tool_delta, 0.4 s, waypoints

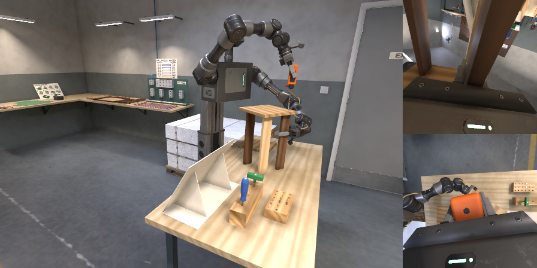R 522 56 1289, 42 90 -13, -31 0 -95, 42. L 465 394 1265, -90 -1 -44, 44 0 -90, 17. Base. Camera 636, 0 30 95, 100 -1 0

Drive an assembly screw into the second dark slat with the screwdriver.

R489500518500500500490 L502497503500502501484 B500500500
